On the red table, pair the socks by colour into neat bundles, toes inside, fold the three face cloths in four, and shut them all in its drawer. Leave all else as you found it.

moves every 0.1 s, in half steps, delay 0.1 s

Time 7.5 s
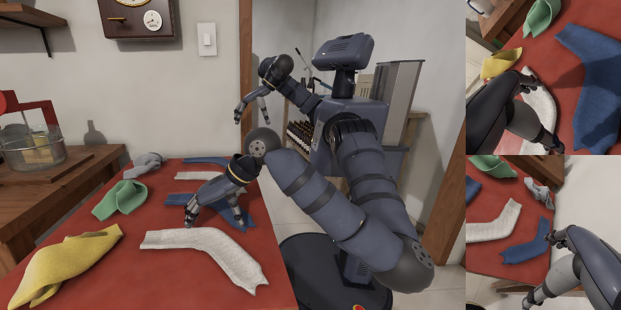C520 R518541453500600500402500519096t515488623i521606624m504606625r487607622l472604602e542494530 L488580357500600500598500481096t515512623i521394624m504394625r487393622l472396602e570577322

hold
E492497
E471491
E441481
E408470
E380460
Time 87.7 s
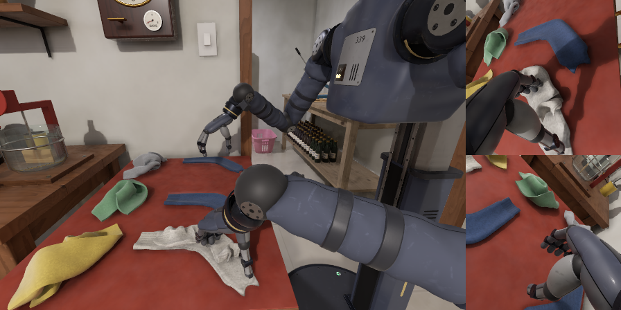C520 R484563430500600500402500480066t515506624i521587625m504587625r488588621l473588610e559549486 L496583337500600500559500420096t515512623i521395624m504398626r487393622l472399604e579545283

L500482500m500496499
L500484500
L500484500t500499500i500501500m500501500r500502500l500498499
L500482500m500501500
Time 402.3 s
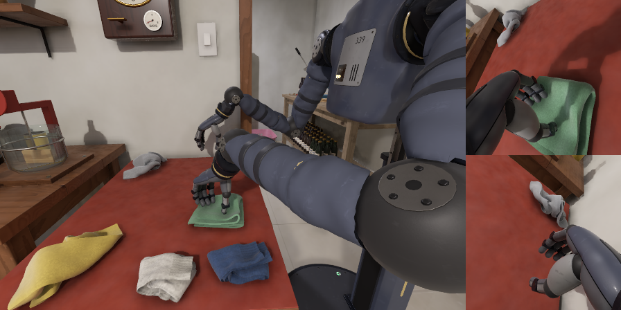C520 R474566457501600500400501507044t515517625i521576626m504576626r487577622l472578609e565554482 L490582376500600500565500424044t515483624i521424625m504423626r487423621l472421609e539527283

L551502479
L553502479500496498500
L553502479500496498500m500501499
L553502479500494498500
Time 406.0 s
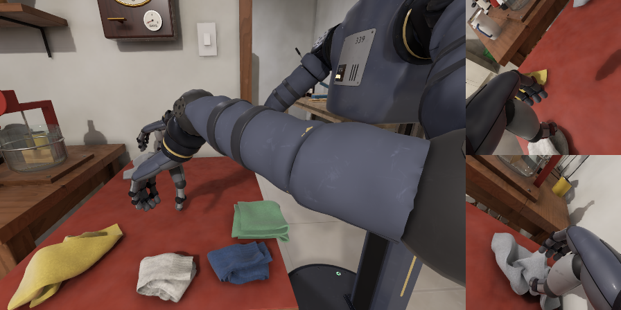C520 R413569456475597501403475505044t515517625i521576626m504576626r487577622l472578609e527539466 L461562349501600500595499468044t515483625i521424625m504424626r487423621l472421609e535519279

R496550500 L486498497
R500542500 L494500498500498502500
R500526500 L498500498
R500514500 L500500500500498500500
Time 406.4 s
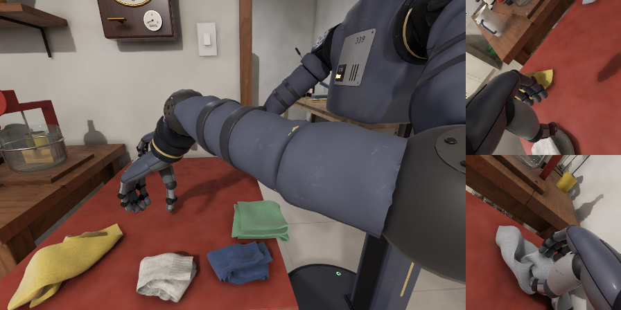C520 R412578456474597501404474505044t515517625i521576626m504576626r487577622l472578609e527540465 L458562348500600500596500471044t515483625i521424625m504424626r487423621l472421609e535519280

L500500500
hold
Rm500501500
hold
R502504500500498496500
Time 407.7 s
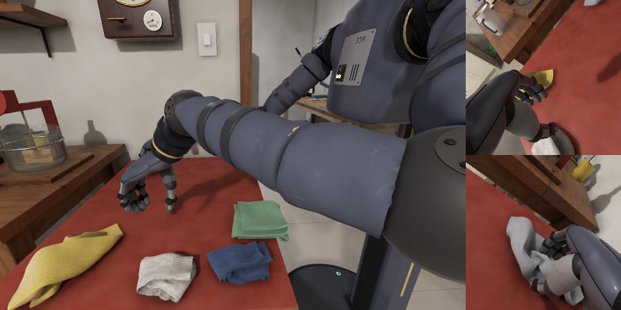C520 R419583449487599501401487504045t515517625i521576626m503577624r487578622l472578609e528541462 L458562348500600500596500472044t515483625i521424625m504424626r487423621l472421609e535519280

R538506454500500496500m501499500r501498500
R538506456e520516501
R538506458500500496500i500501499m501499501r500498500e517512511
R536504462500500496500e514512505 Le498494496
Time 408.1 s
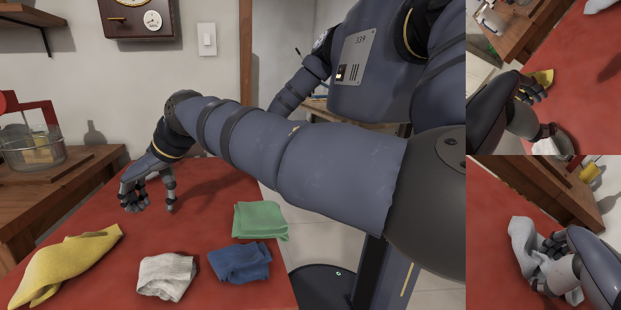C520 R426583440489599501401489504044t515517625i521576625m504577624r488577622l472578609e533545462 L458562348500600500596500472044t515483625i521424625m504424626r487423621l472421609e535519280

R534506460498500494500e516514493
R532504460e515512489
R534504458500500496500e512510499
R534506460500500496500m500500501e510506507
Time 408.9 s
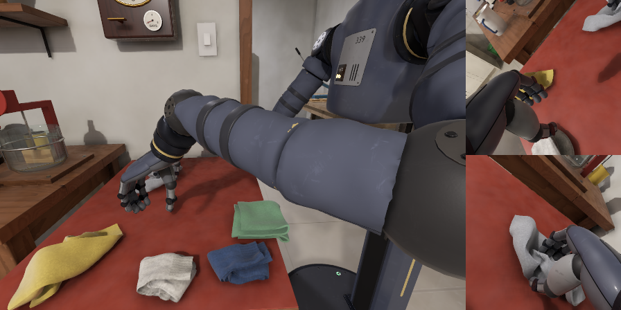C520 R440583424492600500400492505044t515517625i521577626m504576625r488577622l472578609e538549460 L458562348500600500596500472044t515483625i521424625m504424626r487423621l472421609e534518280

R534506458e504502504
R534506462500500496500e506504500
R534506462e510508491
R534506458e506504496
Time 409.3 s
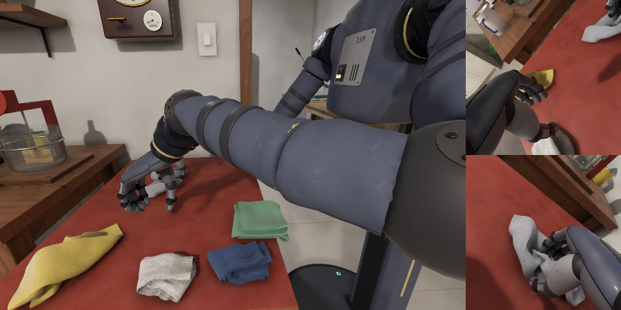C520 R446583416493600501400493505044t515517625i521576626m504576625r488577622l472578609e540551460 L458562348500600500596500472044t515483625i521424625m504424626r487423621l472421609e534518280

R534506458e500500502
R532506460r500499499e500500498
R532506460498498496500e498500498
R530506462e494496500
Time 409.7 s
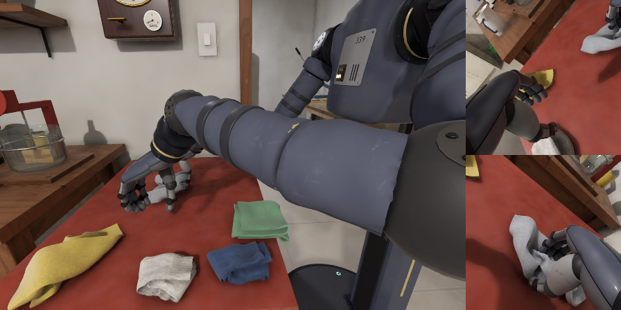C520 R453583408494600501400493505044t515517625i521576626m504576625r487577621l472578609e540550460 L458562348500600500596500472044t515483625i521424625m504424626r487423621l472421609e534518280

R526506469i500499499m499500500r500499500e498498498
R519506477e502502492
R513506485e502504492
R508506492
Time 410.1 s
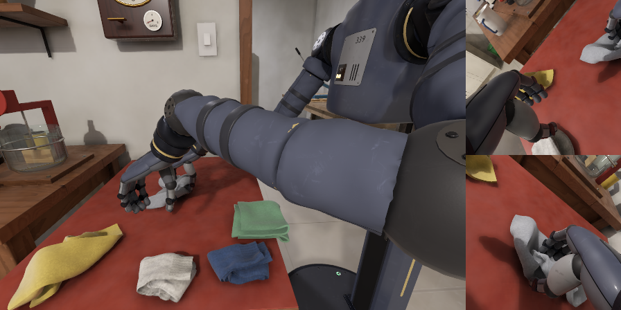C520 R456583403494600500400494504044t515517625i521576625m503576625r487577621l472578609e539551459 L458562348500600500596500472044t515483625i521424625m504424626r487423621l472421609e534518280

R504506496500500498500m501501501
hold
Ri500500501r500499501
hold
R502504500
R502498500
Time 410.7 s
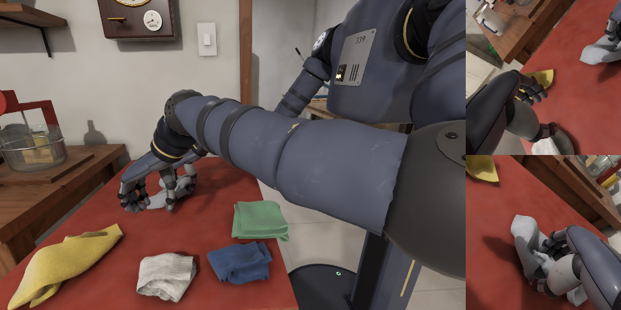C520 R457583403494600501400494504044t515517625i521576626m504577626r487577622l472578609e539551459 L458562348500600500596500472044t515483625i521424625m504424626r487423621l472421609e534518280

R500488500i500501500r501499500
R500472500
R500456500498500498500 L498500502
R500450502 L498500502
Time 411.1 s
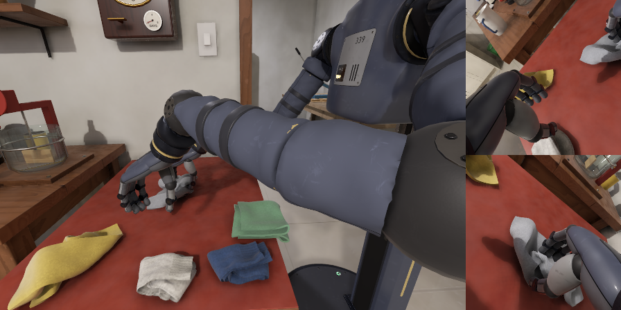C520 R457579402495600500400495504045t515517625i521577626m504577626r488577622l472578609e538550459 L458562348500600500596500472044t515483625i521424625m504424626r487423621l472421609e534518280

R500452506i500499500r500500499 L496502504
R503462518498502500500m500499499 L491504511
R506468534 L487506517500498500500
R509474550496502502500 L481508525500496500500
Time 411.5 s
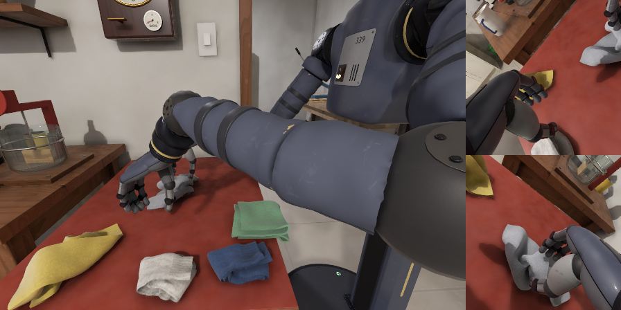C520 R457570405495600499400495505044t515517625i521576626m504576625r488576621l472578609e537549461 L456562349500600500596500472044t515483625i521424625m504424626r487423621l472421609e533519282

R509478564494502502500 L478510531
R512484569492502502500e525498561 L476510535498496500500
R512486569492504504500e529496562 L476510535498494500500
R512490565492504504500 L478510537500494502500
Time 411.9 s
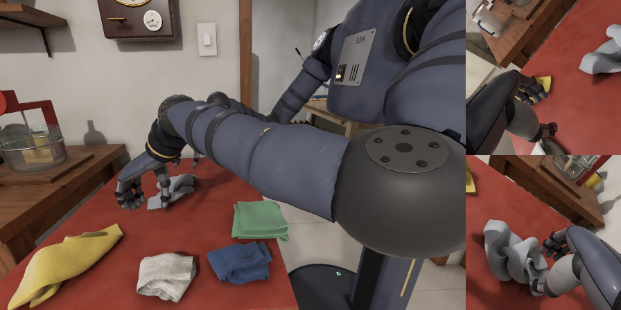C520 R460565418493600495400493507044t515517625i521576626m504576625r488576621l472578609e542548473 L452564356501600500597499475044t515483625i521424625m504424626r487423621l472421609e527521290

R511492559492502504500 L478510539500496502500t500498500m500501500r500501500l500501500
R511494557492502504500 L478512543500496500500t500499500i500501500
R511496559492502504500 L479512547500496500500i501500500r500501500l500502500
R509498556492502506500 L481512547500496502500t500499500i500502500m500501500r500501500
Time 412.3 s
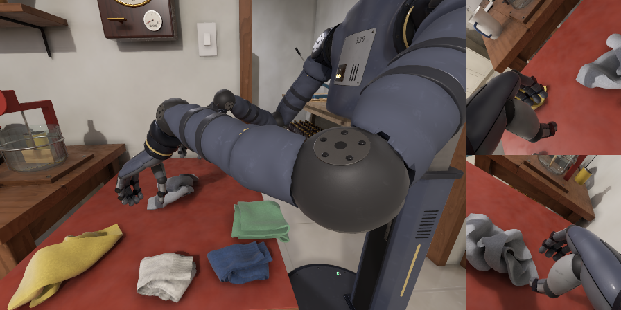C520 R462564431489599489401490510044t515517625i521576626m504576625r488576621l472578609e551548484 L447567365501600500598499478043t515482625i521424625m504425626r487424621l472422609e523523299

R509498548492502506500 L484510541500496502500
R508498532494502504500 L488506531500496502500
R505498520496500502500 L493504518
R502500508498500500500 L496502506
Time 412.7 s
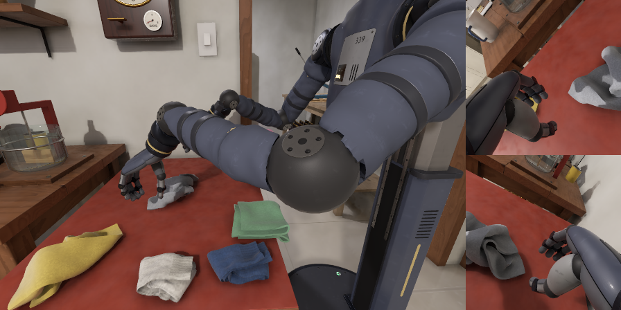C520 R464563439485598484402487511044t515517625i521576626m504576625r488576621l472578609e557547490 L444569373500600500598500481041t515481625i521426625m504425625r487425621l472423609e520524306

L498500502500500500500
hold
hold
L498500508
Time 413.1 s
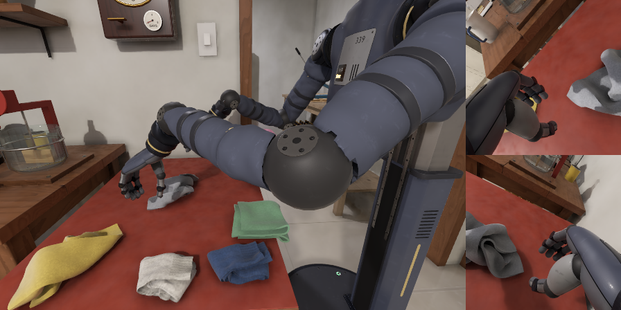C520 R464563440485598484402487511044t515517625i521576626m504576625r488576621l472578609e557547490 L444569373500600500598500481041t515481625i521426625m504425625r487425621l472423609e520524307

L495500518500498500500i500499500l500499500
L492504532500496502500
L488510545500496502500t500501500m500499500r500499500
L487518551500496502500e485500547
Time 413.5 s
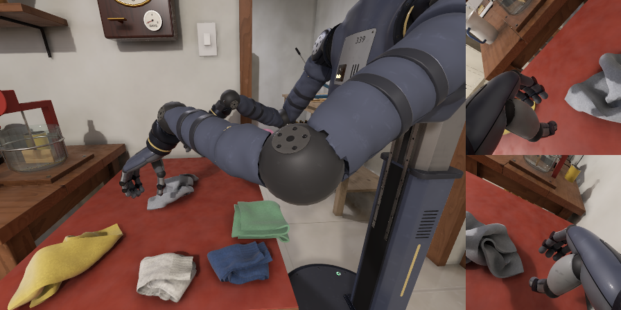C520 R464563440485598484402487511044t515517625i521576626m504576625r488576621l472578609e557547490 L442570378499600500599501483041t515481625i521425625m504425625r487425621l472422609e518525313

L487522549
L490530537500498502500
L493536524
L499544514
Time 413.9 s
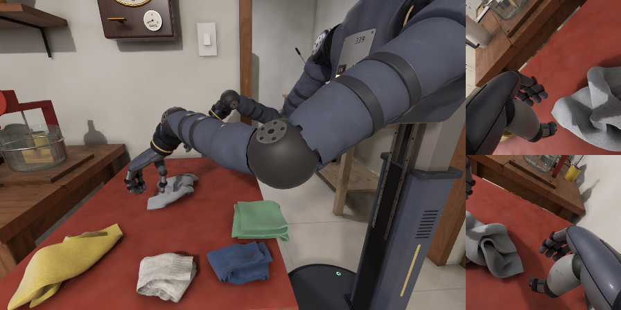C520 R464563440485598484402487511044t515517625i521576626m504576625r488576621l472578609e557547490 L440574387499600500599501485042t515482625i521425625m504424626r487424621l472422609e516525320

L498544508
L500536504
L500524502
hold
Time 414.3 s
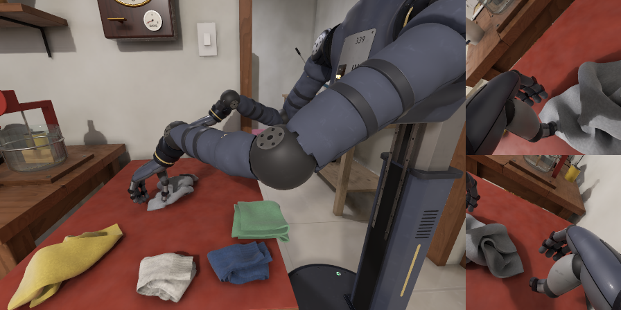C520 R464563440485598484402487511044t515517625i521576626m504576625r488576621l472578609e557547490 L439583389498600500599502485042t515482625i521425625m504424626r487424621l472422609e518528325

hold
Lt500500499
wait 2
L500502500
L500504500
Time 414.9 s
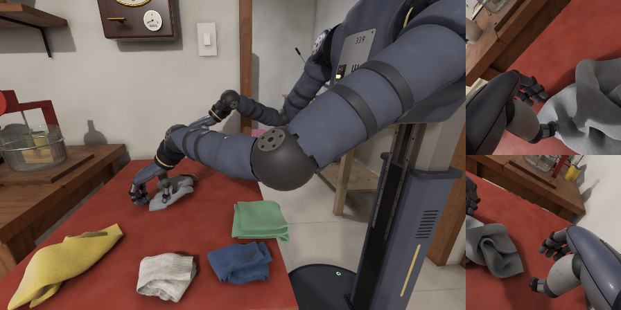C520 R464563440485598484402487511044t515517625i521576626m504576625r488576621l472578609e557547490 L439584389498600500599502485042t515482624i521425625m504424626r487424621l472422609e518529325

L500504500
L500504500
Lt500499501
hold
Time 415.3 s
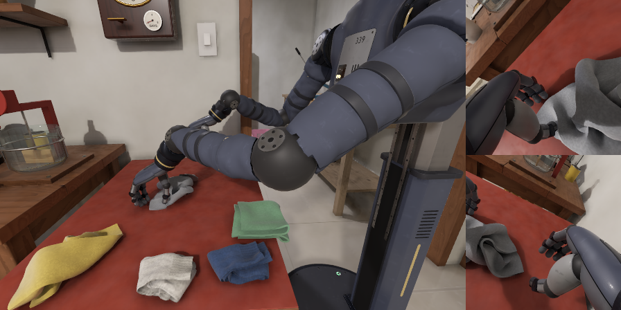C520 R464563440485598484402487511044t515517625i521576626m504576625r488576621l472578609e557547490 L439585389498600500599502485043t515482624i521425625m504424626r487424621l472422609e518529325

L500504500
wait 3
L500506498
hold
hold
L500506500500500498500t500499499
L498506500500500492500
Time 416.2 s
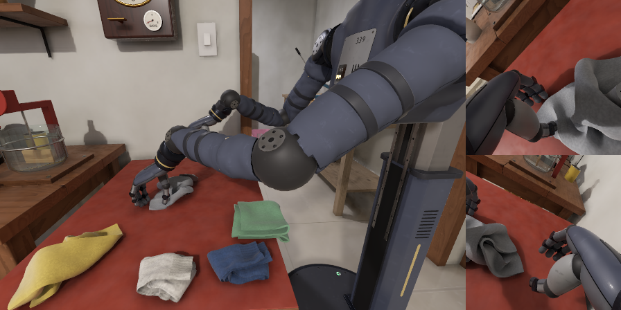C520 R464563440485598484402487511044t515517625i521576626m504576625r488576621l472578609e557547490 L440585389499600500599501485042t515482625i521425625m504424626r487424621l472422609e518529325

L498504500499500490500
L498504498t501500500
Lt501497500i500502500m500501500r500506500l500506500
L504504500t501490499i500505499m500503499
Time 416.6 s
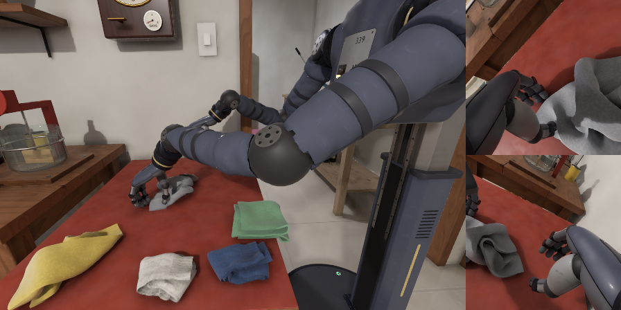C520 R464563440485598484402487511044t515517625i521576626m504576625r488576621l472578609e557547490 L439585389504600500599496485042t515482624i521425625m504424626r487424621l472422609e517528327

L506506500t501482497i500509499m500505499
Lt502479495i500510498m500507498r500503500l500503500
L504506498t502483496i500509499m500507499r500503500l500503500
L504504498t501489497i500507498m500506499r500505500l500505500
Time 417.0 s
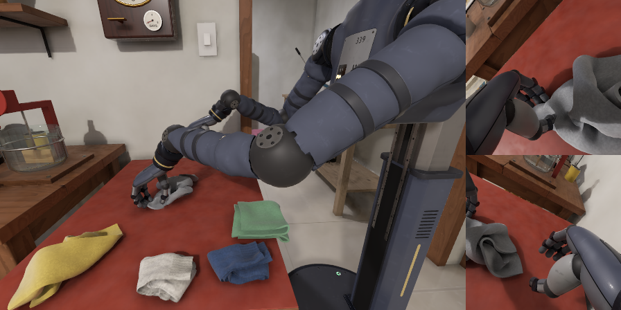C520 R464563440485598484402487511044t515517625i521576626m504576625r488576621l472578609e557547490 L440586389504600500599496485017t516464621i521435624m504431624r487430621l472429609e518528326

L504504498t500494499i500506499m500505500r500505500l501505500
L504504498t500498501i500503500r500505500l501505500
L504504500t500498500i500504500m500504500r500504500l500504500
L506506500t499499501r500504500l500503500
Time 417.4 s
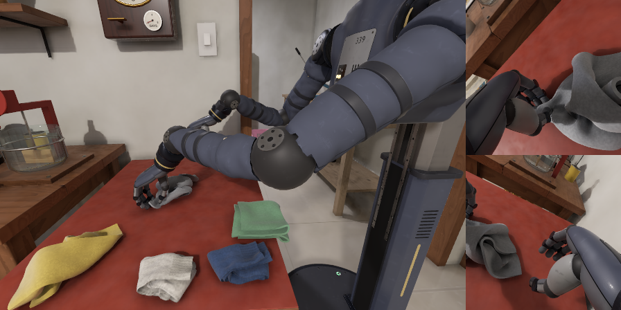C520 R464563440485598484402487511044t515517625i521576626m504576625r488576621l472578609e557547490 L441586389503600500599497485005t517457620i521439624m504436624r487436621l473435609e518529325

L506506498t499498500i500505499m500504500r500503500l500503500
L506506498t499500501r500503500
L506506498t500495498i500507498m500504499r500503500l500503500
L506508498t500495499m500504499
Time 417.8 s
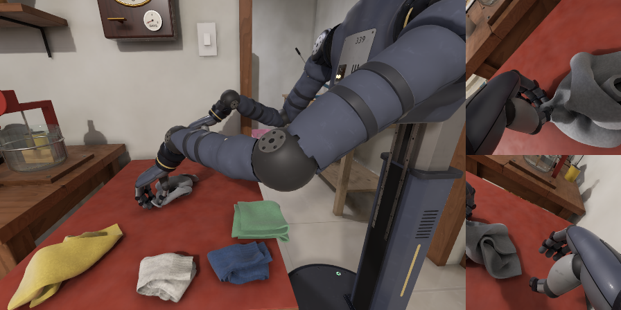C520 R464563440485598484402487511044t515517625i521576626m504576625r488576621l472578609e557547490 L442586389503600500599497485003t517457620i521439624m504438625r487440621l473438609e518529325

L508508498t500493498i499508498m500505499r500502500l500502500
Li499509498
L508508498t500492497i499510497m500505498r500501500l500502500
L508508498t500491496i500511497m501505498r500502500
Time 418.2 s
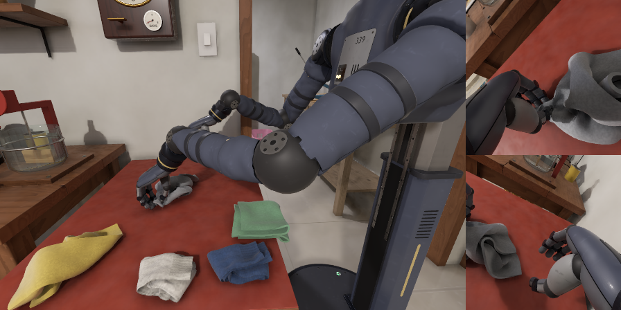C520 R464563440485598484402487511044t515517625i521576626m504576625r488576621l472578609e557547490 L443586389503600500599497485002t517457621i520439625m504440625r488443621l472440609e519530324

Ll500502500
L506506500
L506506500t500490496m500505498
hold
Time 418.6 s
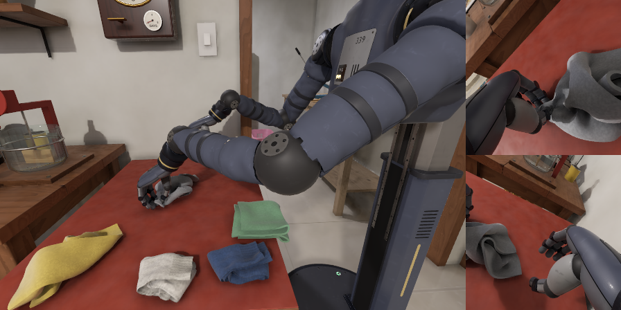C520 R464563440485598484402487511044t515517625i521576626m504576625r488576621l472578609e557547490 L444586389503600500599497485002t517457621i521440625m505440625r488444621l472443609e519530323

L504508498
hold
Lm500506498r500501500
hold
hold
Li499511496l500501500
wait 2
L502498500
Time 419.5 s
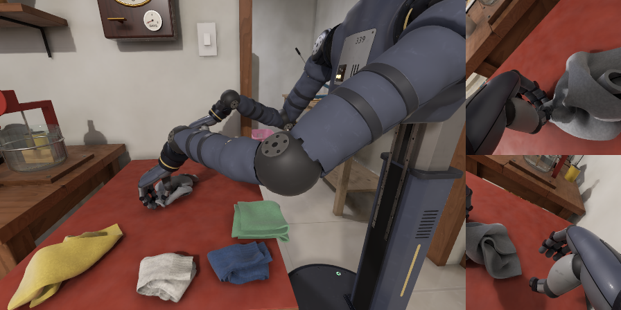C520 R464563440485598484402487511044t515517625i521576626m504576625r488576621l472578609e557547490 L444586389503600500599497485001t517457621i520440625m504441625r488445621l472444609e519530323

L504486502498500502500
L504464506500500506500
L504442508502500508500t500489496
L504424508503500510500
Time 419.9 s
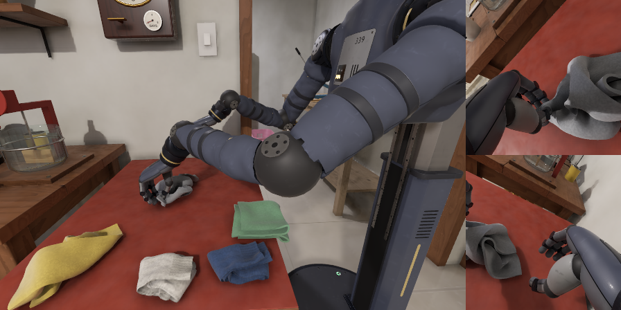C520 R464563440485598484402487511044t515517625i521576626m504576625r488576621l472578609e557547490 L444581389500600500599500485001t517457621i520440625m504441625r488445621l472444609e519530322

L506414508501500512500
L508410506501498514500i500512496e491478478
L510412501503500516500r500501500e491476476
L512414501503500516500
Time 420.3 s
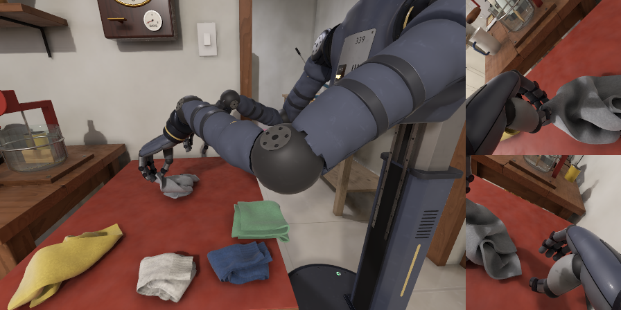C520 R464563440485598484402487511044t515517625i521576626m504576625r488576621l472578609e557546490 L446561391489599502598511485001t517457621i521440625m504441625r488446621l472444609e517525317

L512412499501500516500t500489495m501506498l500501500
L512412501503500518500
L512412499503500518500
L512414499503500518500e489474487
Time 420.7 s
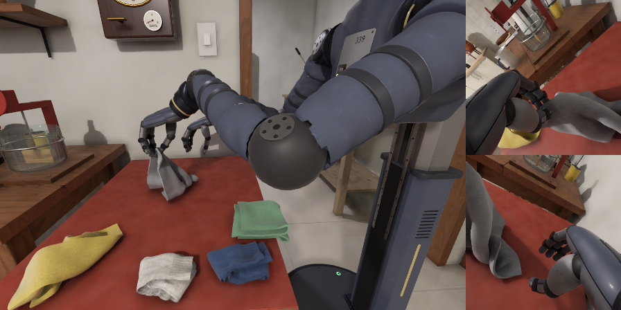C520 R464563440485598484402487511044t515517625i521576626m504576625r488576621l472578609e557546490 L448542391476597504596524486001t518457621i521440625m505442625r488446621l472445609e516521314

L510414499501500518500
L508412496501500518500
L508414494503500516500
L508414492503500516500
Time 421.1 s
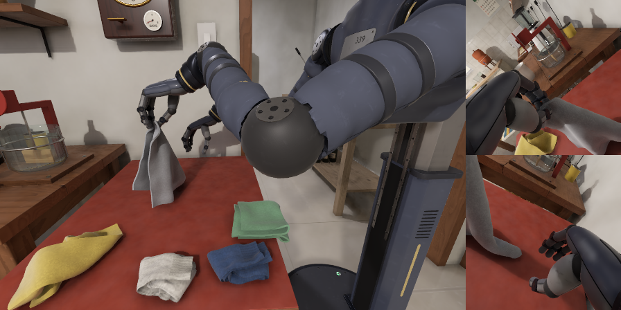C520 R464563440485598484402487511044t515517625i521576626m504576625r488576621l472578609e557546490 L449523390464593506592537486001t518456621i521440625m505442625r488446621l472445609e513516312

L507414490503500516500e489468489
L505422488501500516500e489468487
L503434488501500514500e493476486
L504454492501500510500e496484492
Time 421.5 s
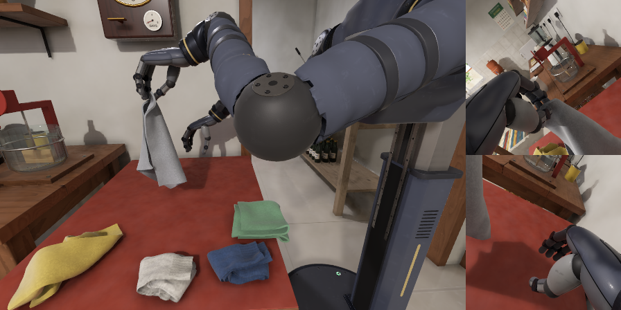C520 R464563440485598484402487511044t515517625i521576626m504576625r488576621l472578609e557547490 L450506388453588507587547487000t518456621i521440625m505442625r488446621l472445609e511510309

L502470494500500506500
L500486498
hold
hold
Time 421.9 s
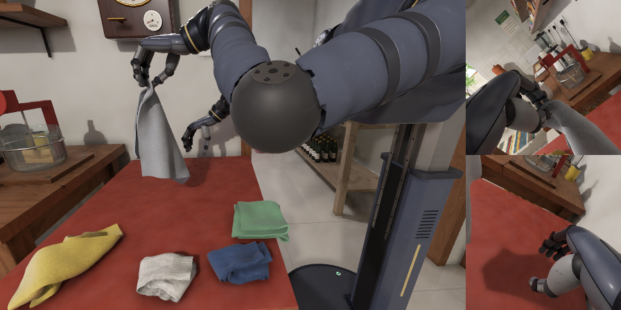C520 R464563440485598484402487511044t515517625i521576626m504576625r488576621l472578609e557547490 L450502387451587507586549487000t518456621i521440625m505442625r488446621l472445609e511508309

hold
hold
hold
hold
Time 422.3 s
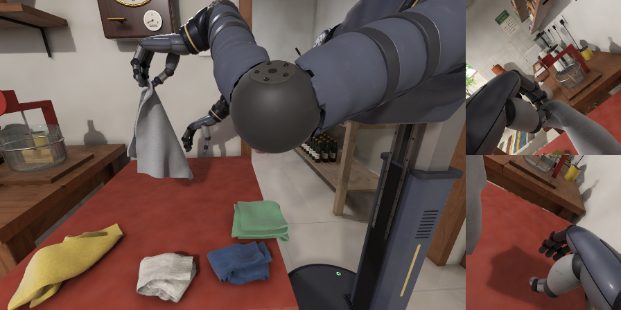C520 R464563440485598484402487511044t515517625i521576626m504576625r488576621l472578609e557547490 L450502387451587507586549487000t518456621i521440625m505442625r488446621l472445609e511508309

hold
hold
hold
hold
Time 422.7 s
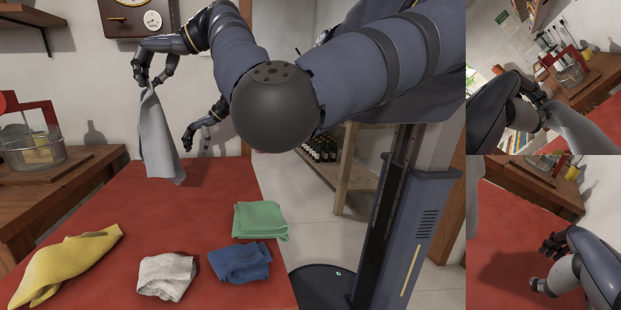C520 R464563440485598484402487511044t515517625i521576626m504576625r488576621l472578609e557547490 L450502387451587507586549487000t518456621i521440625m505442625r488446621l472445609e511508309

hold
hold
hold
hold
